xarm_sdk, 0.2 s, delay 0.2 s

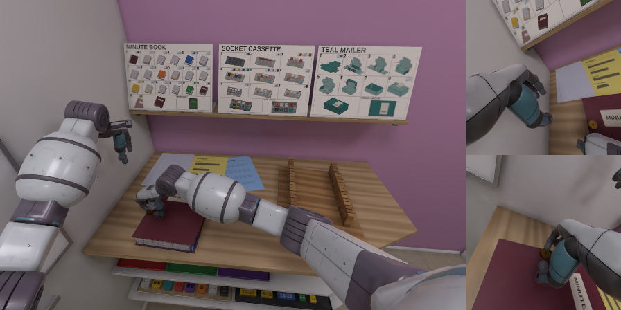R 791 5 58, 6 4 -100, 81 59 7, 18, tips 24 32 133, 26 88 136, 9 54 93. L 922 43 282, 6 -2 -100, -98 20 -6, 52, tips 21 -22 153, 30 -94 154, 6 -94 154. Base. Head -26 34. Camera 123 -37 737, 75 -36 -56, -44 -90 0
right.set_servo_cartesian([791.5, 5.3, 57.6, 175.9, 0.3, 126.2])
right.set_gripper_position(129)
right.move_thumb(24.1, 32.4, 133.2)
right.move_index(25.5, 87.7, 136.1)
right.move_middle(8.8, 54.2, 92.7)
left.set_servo_cartesian([922.0, 43.0, 282.3, -176.6, -0.4, -101.4])
left.set_gripper_position(370)
left.move_thumb(21.4, -22.1, 153.1)
left.move_index(29.7, -94.0, 154.3)
left.move_middle(5.5, -94.5, 154.0)
base.move(0.0, 0.0, 0.0)
head.move(-25.9, 33.9)

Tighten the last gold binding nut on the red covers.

right.set_servo_cartesian([824.7, -3.5, 55.7, 176.0, 0.4, 126.1])
right.set_gripper_position(110)
right.move_thumb(24.1, 32.2, 133.2)
right.move_index(25.4, 82.8, 134.4)
right.move_middle(8.8, 54.2, 92.8)
left.set_servo_cartesian([921.7, 41.4, 282.3, -176.7, -0.3, -101.4])
left.set_gripper_position(372)
left.move_thumb(21.2, -22.1, 153.1)
left.move_middle(5.8, -94.1, 154.5)
base.move(-0.1, -0.5, -0.1)
